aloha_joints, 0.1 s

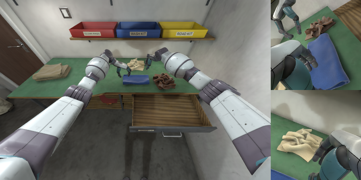R joints 84 27 -62 63 53 -48 37, 985 -120 925, 7 27 -96, 100 3 8, 32, tips 21 32 153, 30 84 155, 6 85 154. L joints 78 13 -30 44 70 -80 -70, 906 111 870, 1 -7 -100, -20 98 -7, 62, tips 21 -17 153, 30 -99 155, 6 -99 155. Torso joints 499. Base. Head 0 49. Camera 182 0 1464, 66 0 -75, 0 -100 0
[1.354, 0.226, -0.515, 0.763, 1.222, -1.401, -1.228, 0.52, 0.021, -0.017, 0.153, 0.030, -0.099, 0.155, 0.006, -0.099, 0.155, 1.466, 0.463, -1.084, 1.095, 0.920, -0.844, 0.637, 0.27, 0.021, 0.032, 0.153, 0.030, 0.084, 0.155, 0.006, 0.085, 0.154, 0.499, 0.000, 0.000, 0.000, -0.001, 0.848]

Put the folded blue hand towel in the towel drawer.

[1.378, 0.205, -0.525, 0.685, 1.244, -1.441, -1.351, 0.53, 0.021, -0.016, 0.153, 0.030, -0.100, 0.155, 0.006, -0.099, 0.155, 1.466, 0.463, -1.084, 1.094, 0.921, -0.844, 0.636, 0.27, 0.021, 0.032, 0.153, 0.030, 0.084, 0.155, 0.006, 0.085, 0.154, 0.499, 0.000, 0.000, 0.000, 0.000, 0.848]
